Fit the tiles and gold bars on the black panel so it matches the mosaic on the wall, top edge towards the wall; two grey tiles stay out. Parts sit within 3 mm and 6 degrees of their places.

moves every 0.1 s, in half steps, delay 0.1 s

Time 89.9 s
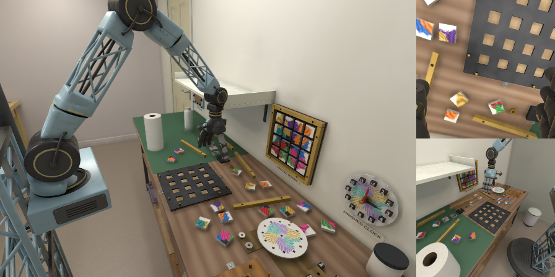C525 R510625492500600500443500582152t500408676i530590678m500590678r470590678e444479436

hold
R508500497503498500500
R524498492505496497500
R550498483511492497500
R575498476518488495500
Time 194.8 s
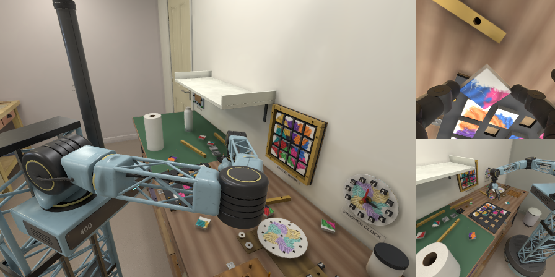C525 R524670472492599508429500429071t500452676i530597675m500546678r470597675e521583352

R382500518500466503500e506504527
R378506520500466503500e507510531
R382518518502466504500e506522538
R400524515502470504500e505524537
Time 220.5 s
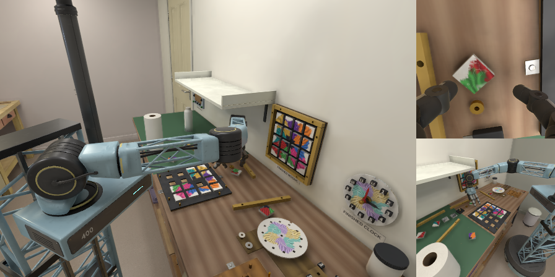C525 R544674535499600499402499479078t500448676i530624657m500550678r470624657e517584424

R510506498500498497500
hold
hold
hold
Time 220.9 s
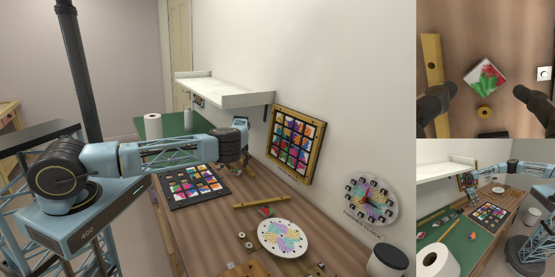C525 R547675534500600500403500476078t500448676i530624657m500550678r470624657e517585425

hold
hold
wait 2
R499512499t500497500m500503500
R501524499
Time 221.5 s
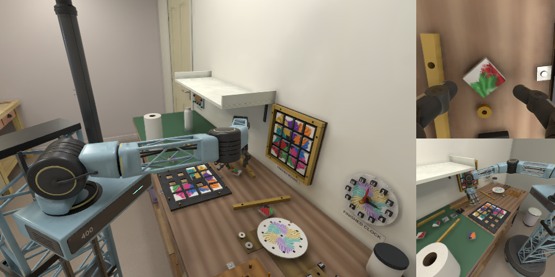C525 R547675534500600500403500476078t500448676i530624657m500550678r470624657e517585425

R501532499t500497500m500503500
R501532499
R499526499
R500518500
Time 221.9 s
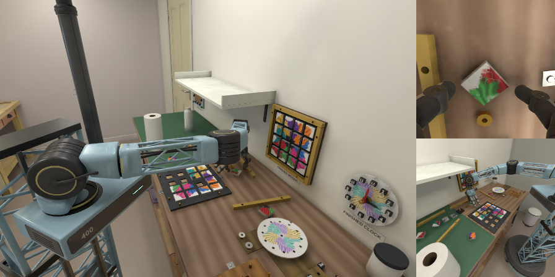C525 R547681534500600500403500476083t500446676i530624657m500552678r470624657e516588425

R500508500
hold
hold
Rt500502500m500498500
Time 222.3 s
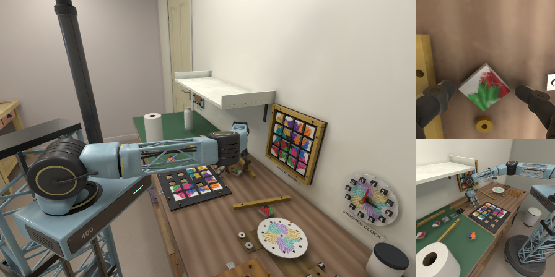C525 R547684534500600500403500476084t500445676i530624657m500553678r470624657e516589426

Rt500505500m500495500
hold
Rt500505500m500495500
Rt500505500m500495500
Rt500505500m500495500
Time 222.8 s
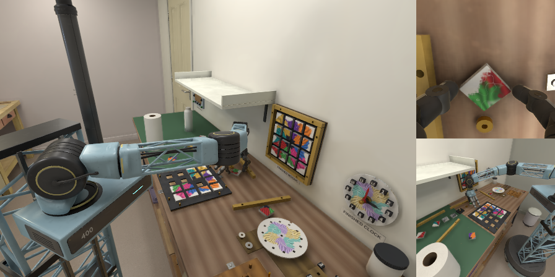C525 R547684534500600500403500476075t500450676i530624657m500548678r470624657e516589426

Rt500502500i500500501r500499501
Rt500504500i500494505m500492499r500494505
R499498499i500493506m500491499r500493506
R499484499t500506499i500490508r500492506
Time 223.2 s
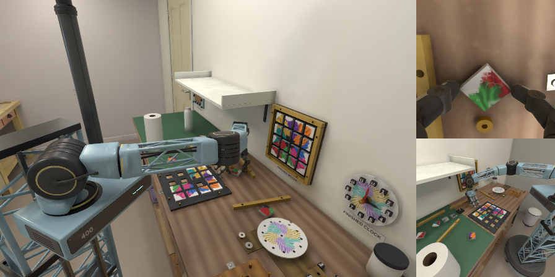C525 R547684534500600500403500476072t500451676i530621661m500546678r470622659e516589426

R499468499t500507499i500494504m500491499r500492506
R488456495500508500500i500497502r500492506
R473456492500518500500i500499500r500492505
R452466484500532500500r500492505e511478470
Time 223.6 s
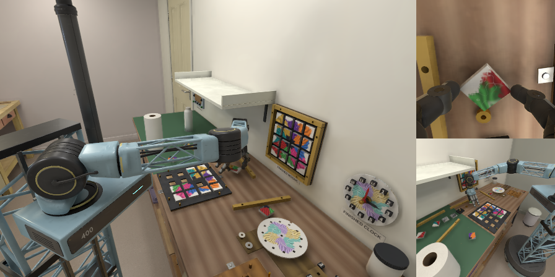C525 R545677534500600500402500480071t500452676i530607671m500546678r470612667e517585424

R432480477500544503500i500503498r500492505
R416490474500552503500r500492505e507444471
R409496473499558501500r500492504e497406489
R408498471499560501500e494414492
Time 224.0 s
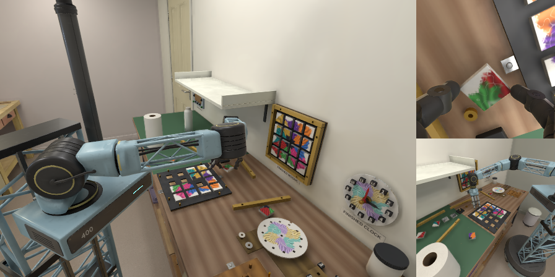C525 R531674529501600500401501513071t500452676i530606671m500546678r470603673e519577418

R408498468499560501500e496442486
R409500467500560503500e499464486
R408500471500560503500r500499501e498468487
R408498471499560504500e496470496
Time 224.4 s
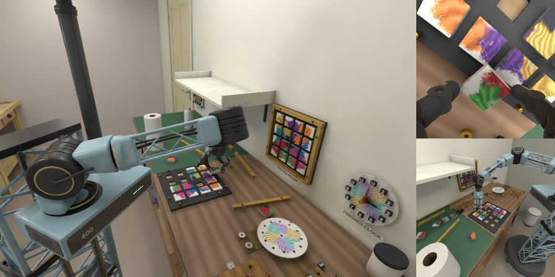C525 R511673523501600500416501555071t500452676i530607671m500546678r470598674e518563415

R406498470499560504500e494468497
R409498470499560501500e492466503
R409500470499560501500e491468508
R409500473499558501500e491470508
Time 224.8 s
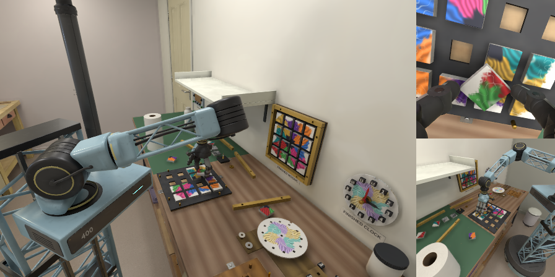C525 R492673517501600500448501586071t500452676i530607671m500546678r470597675e517555415

R411500471500558503500e488474513
R411498471500558503500e487474515
R411498471499558501500e487474518
R412500472499556501500e486476522
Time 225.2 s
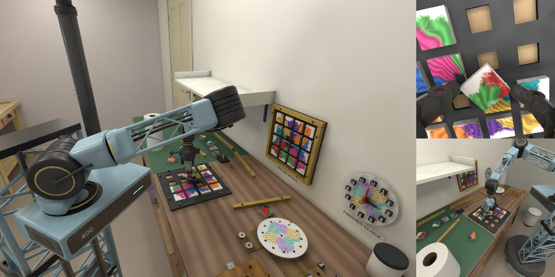C525 R473673511501600500489500599071t500452676i530607671m500546678r470597675e514549417

R416506474499554501500e487480523
R422512473499552501500e487486526
R438516479500542503500e489500528
R458520487500528503500e494510522
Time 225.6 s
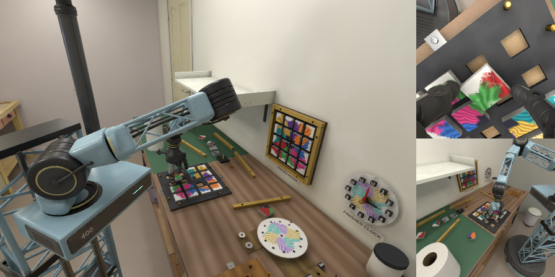C525 R456675505501600500527500596071t500452676i530607671m500546678r470597675e510544423

R480516493499514501500
hold
R499500499
hold
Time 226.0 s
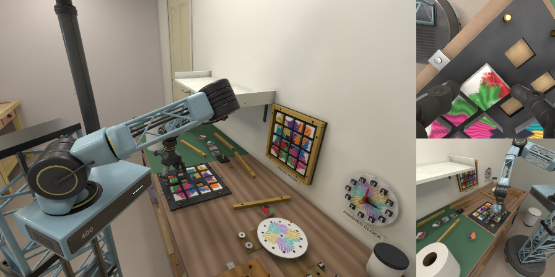C525 R452678504500600500536500593071t500452676i530607671m500546678r470597675e510545426

R500500500
R501502501
R501508501499500499500
R500512500
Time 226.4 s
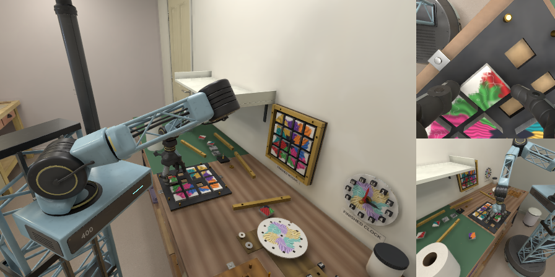C525 R452678504500600500536500593071t500452676i530607671m500546678r470597675e510546426

R500512500
R500510500
R500510500
R499506499
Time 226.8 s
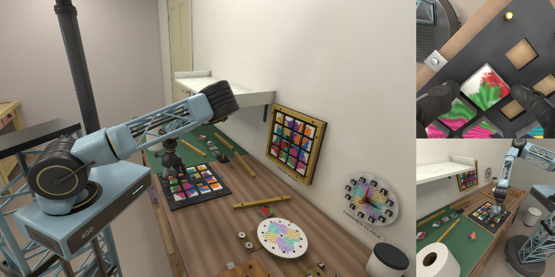C525 R452681504501600499536501593071t500452676i530607671m500546678r470597675e509547428

R499502499
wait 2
Rt500505499i500502499m500492499
Rt500502500i500501499m500497500
Rt500499500i500499500m500501500
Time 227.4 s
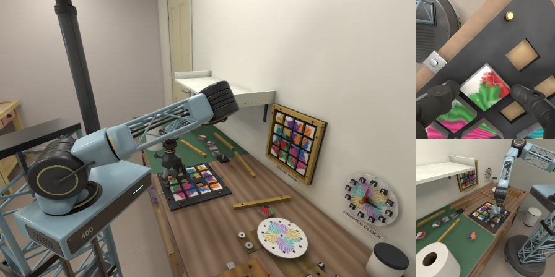C525 R452681504501600499536501593071t500451676i530608670m500546678r470597675e509547428

Ri500499500
Rt500499500m500501500
Rt500499500i500501500
Rt500497500m500502500
Rm500502500
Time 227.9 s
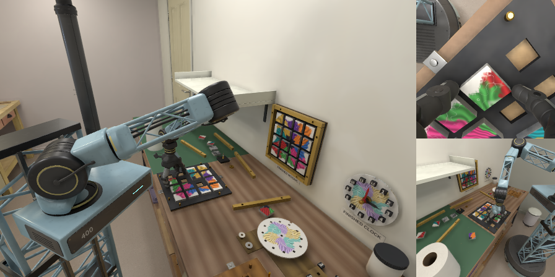C525 R452681504501600499536501593075t500450676i530607670m500548678r470597675e509547428

Rt500498500i500501500r500502499
R500486500i500508494r500514492
R500470500i500511491r500517490
R499458507500496500500i500509493r500516490
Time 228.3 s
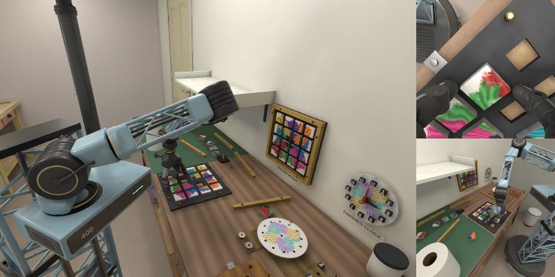C525 R452681504501600499536501593078t500448676i530609670m500549678r470600674e509547428

R495452520500492500500r500515489e493478499
R492460542500486500500i500512490r500511491e491494516
R489474563500478500500i500512490r500508493e486508536
R485488586500468500500e481522558
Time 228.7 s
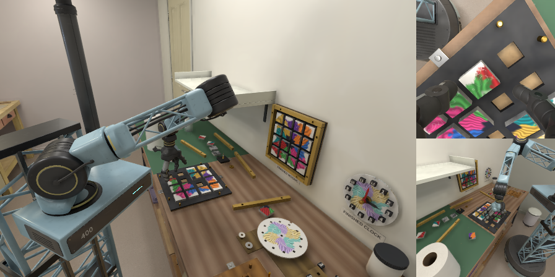C525 R451671509501600499531500595078t500448676i530614666m500549678r470620661e508542428

R480496600500462500500i500505496e476536572
R479498607500460500500i500503497r500501499e473540575
R481500609501460501500e469540574
R481500609503460500500e464538573
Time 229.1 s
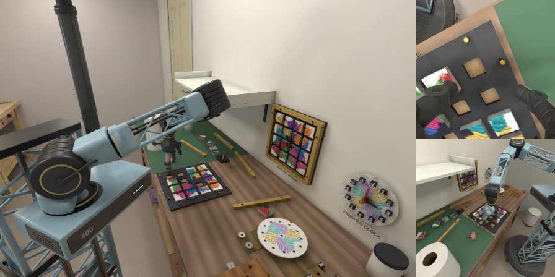C525 R448670529500600499505501600078t500448676i530623658m500549678r470624657e503549442

R481500609503460500500e460542574
R481498609503460500500e457540572
R482500607503460500500e453540571
R484508596503464500500e454538563
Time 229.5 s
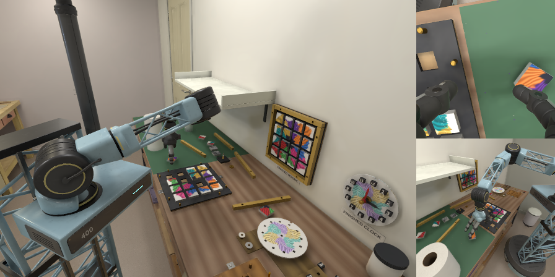C525 R444670552500600499475501597078t500448676i530624657m500549678r470624657e495558458

R486518582503470500500e458542556
R489524560504478498500e467538543
R494526537504486498500
R497516516
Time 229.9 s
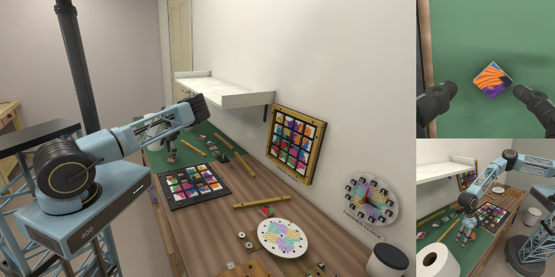C525 R441673570499600499454501589078t500448676i530625657m500550678r470624657e486567470

R500506506501498499500
R500500500
hold
Rt500499500m500501500
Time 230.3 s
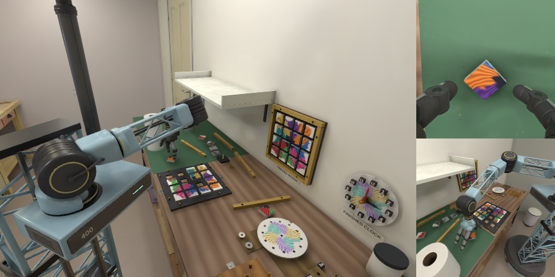C525 R440675572500600499451501587078t500448676i530625657m500550678r470624657e484569472

R501508499t500497500m500504500
R503520500
R503532503
R501534501
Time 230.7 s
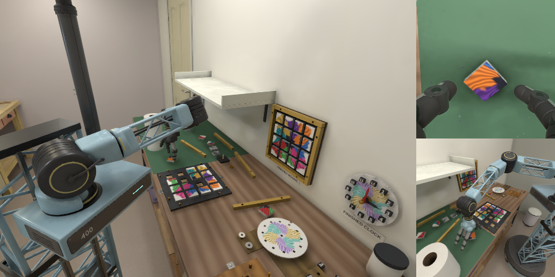C525 R441677572500600500451501587082t500446676i530625657m500552678r470624657e484570472

R500528500t500499500
R500518500
R501510499
hold
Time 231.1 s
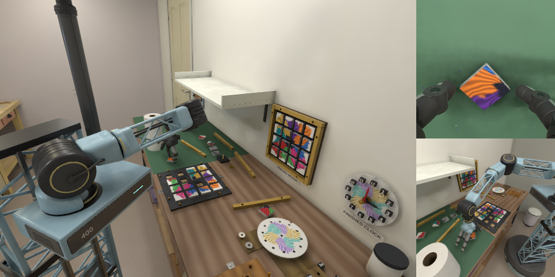C525 R441683573500600500451501587084t500445676i530625657m500553678r470624657e483573473

hold
hold
Rt500503500m500497500
Rt500505500m500494500
R499500499m500491500
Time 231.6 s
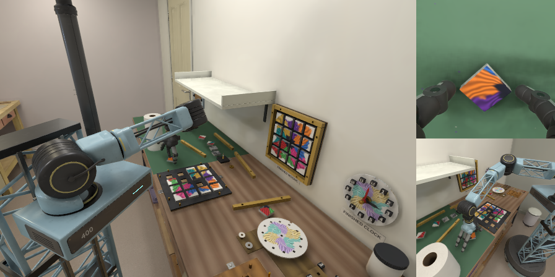C525 R441684573500600500451500587083t500446676i530625657m500552678r470624657e483573473

Rt500505500m500495500
Rt500505500m500495500
Rt500501500m500498500
Rt500503500i500497503m500493499r500498503
Rt500505500i500493506m500491499r500494505
R500492500i500493506r500493506
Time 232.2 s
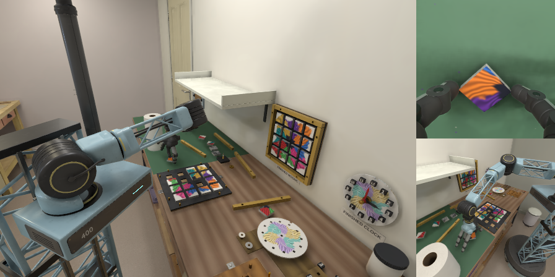C525 R441684573500600500451500587073t500450676i530624657m500546678r470624657e483573473

R500478500t500506499i500492506m500491499r500492506
R501462496500498500500t500506499i500492506r500492506
R509450487500496500500i500492506r500492506
R520448472500492500500i500492505r500492505e527470470
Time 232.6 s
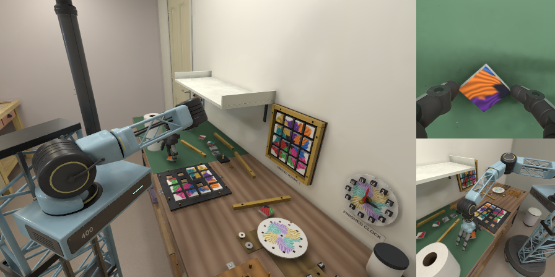C525 R441680572500600500451500587071t500451676i530615665m500545678r470615664e484570473

R534456453500488500500i500492505r500492505
R547468435500482500500i500493504r500492505
R559482416500478500500i500492504r500492505e561472423
R566490406499474501500r500492504e566480411
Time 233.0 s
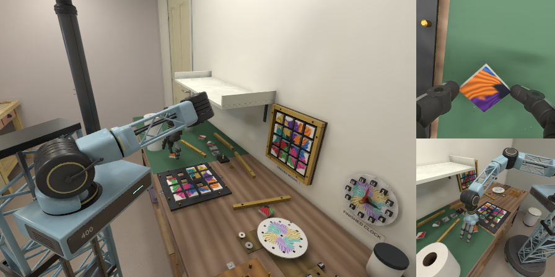C525 R448671563501600500443500582071t500451676i530606671m500545678r470606670e491563463

R570496401499472501500i500494503r500494503e563486409
R570498404499472501500e557484406
R570500404499474501500e550484408
R570500404499474499500e546486407
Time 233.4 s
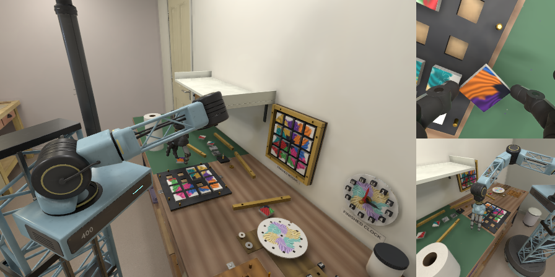C525 R462670543500600500428500569071t500451676i530599674m500545678r470598675e505559444

R568500403499474499500e543486401
R568500403499474501500e538490400
R570504404499474501500e533490400
R566514409499474499500e529498405
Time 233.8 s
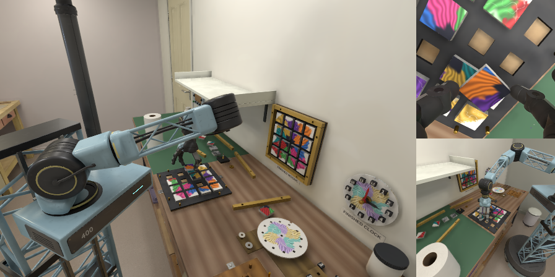C525 R476670522500600500416500554071t500451676i530598675m500545678r470598675e514556422

R558526420499478499500
R545532438497482500500
R530530457497488500500
R517524475500494500500
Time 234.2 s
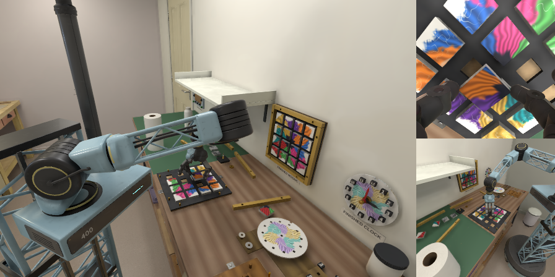C525 R489675505500600500408500539071t500451676i530598675m500545678r470598675e519556405

R508512488
hold
R500500500499500499500
hold
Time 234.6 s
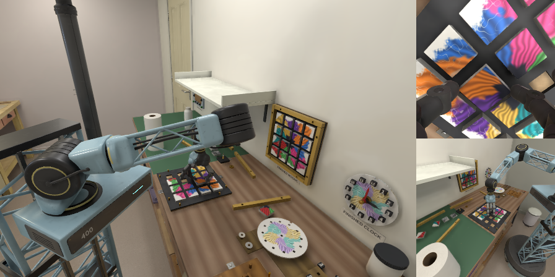C525 R491678502499600500407500536071t500451676i530598675m500545678r470598675e520557402

hold
R501502499
R501506499499502499500e503512500
R500510497e503512500
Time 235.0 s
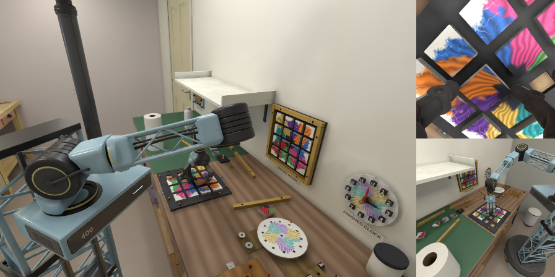C525 R491678502500600499407500536071t500451676i530598675m500545678r470598675e520557403

R499512499500500500500e501508501
R499510499
R500508500
R500504500
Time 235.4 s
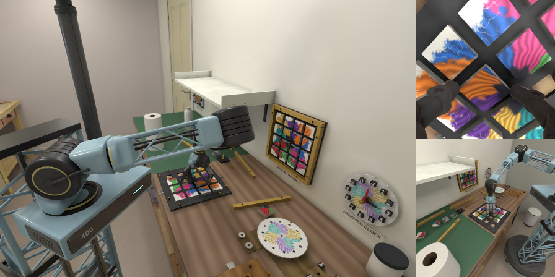C525 R491680502500600499407501537071t500451676i530598675m500545678r470598675e520559403

hold
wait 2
Rt500503500m500495500
Rt500499500m500499500
Rm500501500
